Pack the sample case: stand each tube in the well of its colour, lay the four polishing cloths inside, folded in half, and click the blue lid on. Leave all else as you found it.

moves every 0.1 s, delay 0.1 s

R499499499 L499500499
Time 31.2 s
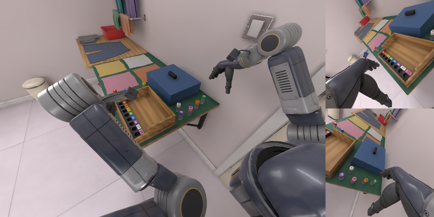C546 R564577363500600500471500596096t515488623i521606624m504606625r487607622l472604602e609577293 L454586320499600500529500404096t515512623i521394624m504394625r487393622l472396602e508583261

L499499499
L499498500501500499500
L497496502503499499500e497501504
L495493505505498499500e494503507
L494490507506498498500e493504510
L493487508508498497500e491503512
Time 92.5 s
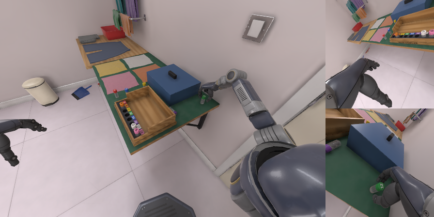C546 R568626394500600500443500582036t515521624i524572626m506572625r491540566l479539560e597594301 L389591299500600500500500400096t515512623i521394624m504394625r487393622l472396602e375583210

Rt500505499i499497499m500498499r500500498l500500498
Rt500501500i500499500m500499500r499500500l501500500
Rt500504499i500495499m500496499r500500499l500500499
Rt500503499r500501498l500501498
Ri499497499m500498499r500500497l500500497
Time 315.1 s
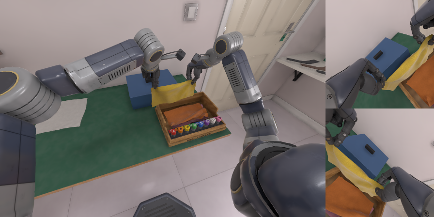C547 R537586379500600500455500589000t516541623i523555625m506556624r490543556l478541551e584587313 L490581368500600500511500401000t515464623i524456624m507455624r490457556l478458551e425539296

B503467500
B502476500
B502486499
hold
hold
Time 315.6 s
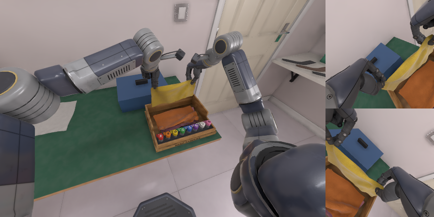C547 R537586379500600500455500589000t516541623i523555625m506556624r490543556l478541551e586587314 L490581367500600500511500401000t515464623i524456624m507455624r490457556l478458551e426539296

hold
hold
hold
hold
hold
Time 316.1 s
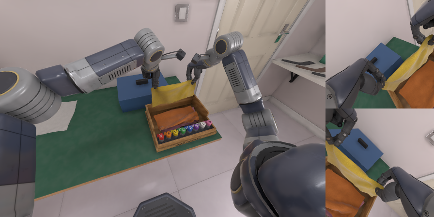C546 R538586380500600500455500589000t516541623i523555625m506556624r490543556l478541551e587587314 L491581368500600500511500401000t515464623i524456624m507455624r490457556l478458551e428539297

hold
hold
R500508503500498500500 L500507502
R500518506500497500500 L500515504500501500500
R500523505500498500500 L500520504
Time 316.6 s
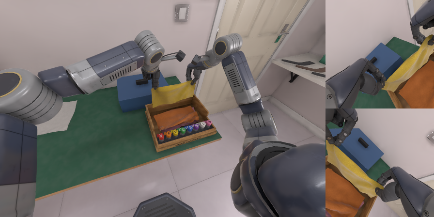C546 R538588381500600500453500588000t516541623i523555625m506556624r490543556l478541551e587588314 L491584369500600500511500401000t515464623i524456624m507455624r490457556l478458551e428540298

R499523502 L499520502
R499523500 L499520499
R499521499 L498518498
R499513499 L499511499
Le501499500
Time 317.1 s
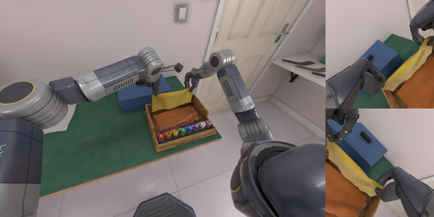C546 R538601382500600500452500588000t516541623i523555625m506556624r490543556l478541551e586596310 L491594370500600500510500401000t515464623i524456624m507455624r490457556l478458551e427546299

hold
hold
hold
R500502498 L500503497501501500500
R502506496500499500500 L502507495
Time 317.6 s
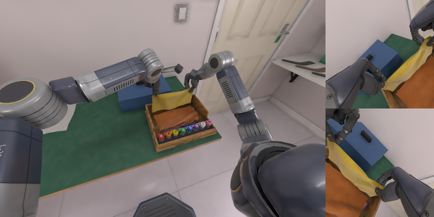C546 R538601382500600500452500588000t516541623i523555625m506556624r490543556l478541551e586597309 L491595370500600500510500401000t515464623i524456624m507455624r490457556l478458551e428546299

R503510494500498500500 L503511493500501500500
R504512492 L504514491500502500500
R504512490501499500500 L504515489
R503512489e504510488 L503515487
R503512489 L503515487
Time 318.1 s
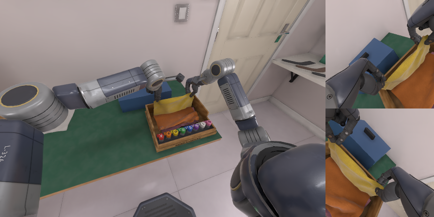C547 R539607379500600500450500587000t516541623i523555625m506556624r490543556l478541551e586602305 L493601366500600500508500400000t515464623i524456624m507455624r490457556l478458551e426549299

R503512489 L503514487
R503512488 L503513486
R503511488 L503513485e499502500
R503510487 L504513485
R504509486 L504512485
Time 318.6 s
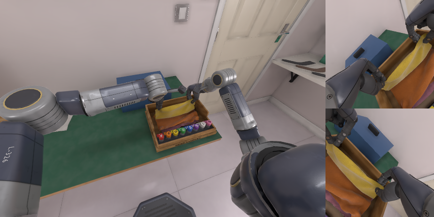C546 R541614373500600501450499587000t516541623i523555625m506556624r490543556l478541551e588608298 L495610359500600501508501400000t515464623i524456624m507455624r490457556l478458551e425551299

R504509486 L504512485
R504510487499500500500 L503512485
R503510487 L504513485
R503509487 L504513485
R504509487 L504512485
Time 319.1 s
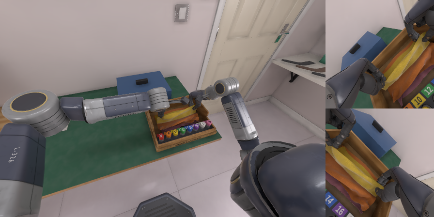C546 R543620366500600500450500587000t516541623i523555625m506556624r490543556l478541551e587614290 L497617351500600501508500400000t515464623i524456624m507455624r490457556l478458551e425554299

R504509487 L504512485e503502501
R503508487 L503511486
R502507489 L503509488
R502506492 L502507490
R501504494 L502504493
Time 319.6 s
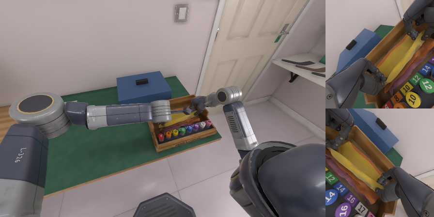C546 R545625360500600500450500587000t516541623i523555625m506556624r490543556l478541551e585619283 L499623344500600500508500400000t515464623i524456624m507455624r490457556l478458551e426556300

L501502496
hold
hold
L499499499
R500499499i498487495 Li495509495
Rt501514494i499493497m499495497r500499502l501500501 Lt502484494i497503498m499503497r500501502l500501501
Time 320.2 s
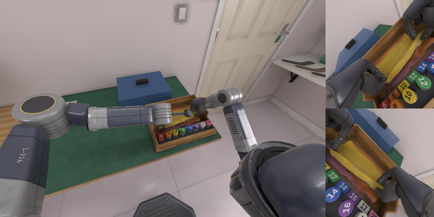C546 R546626359500600500450500587000t516541623i523555625m506556624r490543556l478541551e585620281 L500624343500600500508500400000t515464623i524456624m507455624r490457556l478458551e426557300

Rt499497500i500505500m500506500r500499504l501498503 Lt501499499i501489502m500487501r500501504l500501503
Rt499484502i500514500m500513501r500499506l501498507 Lt501511501i502478501m500480501r500503507l501502507
Rt499481502i500515500m501514501r500499504 Lt500514502m500483501r500502507l501501504
Ri500510500m500509501 Li499485500m500485501r500501505
Rt499495500i500503500m500503500r500500502l500500502 Lt500505500m500492500l500500502
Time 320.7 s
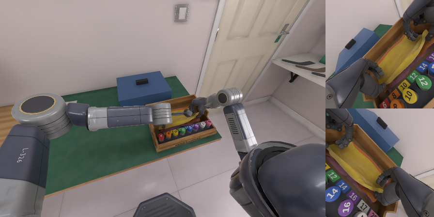C546 R546626359500600500450500587028t515526624i524569625m506569625r490541562l479539558e585620281 L500624343500600500508500400024t515474624i524434625m506436625r490460564l479460557e426557300

Rt500499500r500500502 Lt500501500i500498500m500496500r500500502
Rr500500502
Rr500500502 Ll500500501
hold
Rr500499501
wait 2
R500496496 L500496497
R501492493e505497500 L501492495
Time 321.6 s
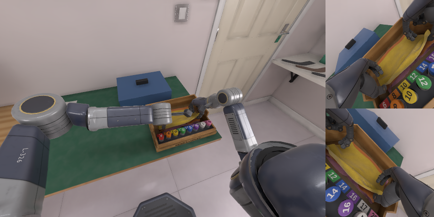C546 R546626359500600500450500587032t515523624i524570625m506570625r490540566l479539559e585620281 L500624343500600500508500400032t515477625i524430625m506430625r490460566l478461559e426557300

R501485492e508493503 L500486495
R501480493 L499481496
R499478496 L498479498
R497478499 L497480500
R497478500 L497480502e498488498
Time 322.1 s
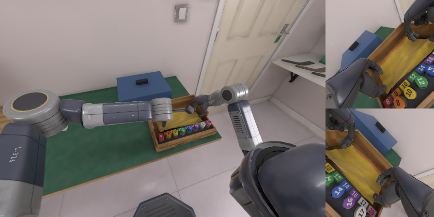C546 R546618357500600500450500587032t515523624i524570625m506570625r490540566l479539559e588617283 L500617342500600500508500400032t515477625i524430625m506430625r490460566l478461559e425554299

R497478500 L497480502
R498480500 L497481501
R498483500 L497484500
R498487499 L498488500
R498490499 L498492500
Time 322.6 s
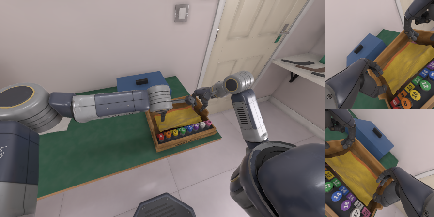C546 R545608357500600500450500587032t515523624i524570625m506570625r490540566l479539559e591610291 L499608343500600500508500400032t515477625i524430625m506430625r490460566l478461559e424549298

L499495500
hold
hold
hold
R490498499t500491500i500509500m500509500 L490499498t500508500i500492500m500492500
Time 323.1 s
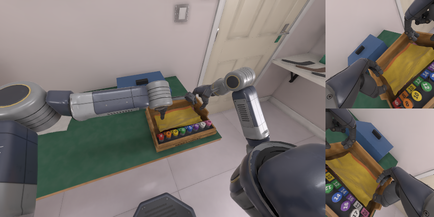C546 R545605357500600500450500587032t515523624i524570625m506570625r490540566l479539559e591608292 L498605343500600500508500400032t515477625i524430625m506430625r490460566l478461559e423548298

R479497499t500483500i500517500m500517500 L478498498t500517500i500483500m500483500e482497493
R467497498501501499500 L465497498e469496487
R459497498 L457497497500499499500e464497483
R455496498500501500500 L454496497e461498479
R455496498 L454496497500499500500e463499477
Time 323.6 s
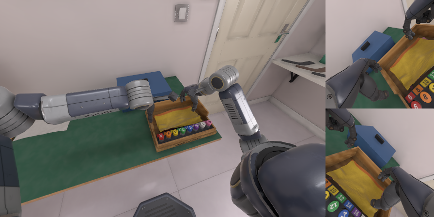C546 R530604357501600500451500587065t515507624i524587625m506587625r490540566l479539559e588607299 L482604343500600500509500400065t515493625i524414625m507413625r490460566l478461559e411546293

R456496498500501500500 L455496497e467499476
R456496498501502500500 L455497497e467500473
R456497498 L454497498e468502471
R456498499500501501500 L454498499500499500500e471503471
R455498500500501501500 L454499500e475503471
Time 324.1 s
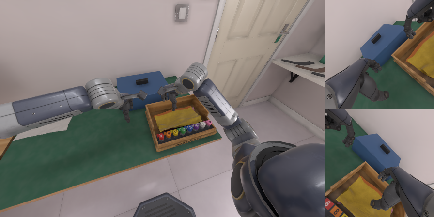C546 R506602357501600500453500588066t515506624i524587625m506587625r490540566l479539559e576601313 L458602343500600501509500400066t515494625i524413625m507413625r490460566l478461559e392546279

R456499501501502500500 L454500501499499500500e477505471
R456501501501502500500 L455500502e480505472
R456501502500502500500 L455501503500499500500e483506474
R457502502500502500500 L455502503e485507475
R457502503500502501500 L455502504e487509477
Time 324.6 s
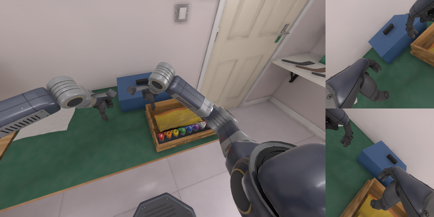C546 R482602359501600500456500590066t515506624i524587625m506587625r490540566l479539559e559595323 L433603344500600500511500401066t515494625i524413625m507413625r490460566l478461559e380548263

R457502503501502501500 L455503504500499500500e490508480
R457502503501503500500 L455502504e492506482
R457502503 L456502504501499500500
R458502503500502501500 L457502504501499500500
R462502503500502501500e468488500 L460502503500499501500
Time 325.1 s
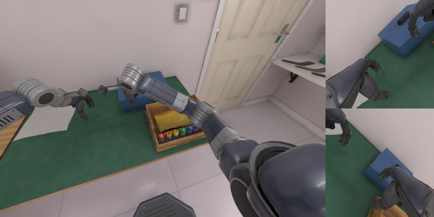C546 R458604361501600500460500592066t515506624i524587625m506587625r490540566l479539559e540589327 L408604347501600500512500401066t515494625i524413625m507413625r490460566l478461559e375552252

R468502502501502501500e473488499 L466502503500499501500
R476501501 L475501502
R484500500 L484500501500499500500
R493500500 L492499500
R499499500500501500500
